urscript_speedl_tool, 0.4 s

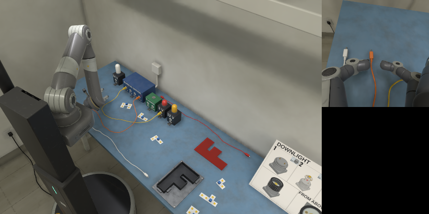R -506 1263 1305, -41 65 64, 77 -13 62, 20, tips 0 -23 158, 30 123 159, 0 21 160, -30 125 156. Base. Camera 1324, 0 71 71, 100 1 0

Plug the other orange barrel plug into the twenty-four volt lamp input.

speedl(in_tool([-0.006, -0.018, 0.056, 0.04, 0.02, -0.02]), a=5)
rq_move(220)
set_thumb([0.000, 0.000, 0.000])
set_index([0.000, 0.003, -0.003])
set_middle([0.000, 0.000, 0.000])
set_ring([0.000, 0.000, 0.000])
set_base([0.000, 0.000, 0.000])
